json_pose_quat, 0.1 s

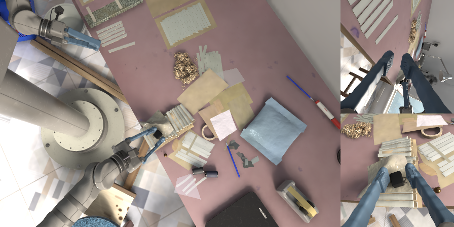R 540 -26 785, 54 69 -48, 79 -62 0, 31. L 238 261 810, 91 4 -41, 41 2 91, 15. Camera 615 -126 1750, -4 19 -98, 98 21 0
{"right": {"position": [0.540, -0.026, 0.785], "rotation": [0.223, -0.775, -0.377, -0.456], "gripper": 0.031}, "left": {"position": [0.238, 0.261, 0.810], "rotation": [0.376, 0.582, 0.605, 0.392], "gripper": 0.015}}

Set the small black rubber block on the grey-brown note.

{"right": {"position": [0.532, -0.036, 0.817], "rotation": [0.210, -0.787, -0.363, -0.452], "gripper": 0.040}}
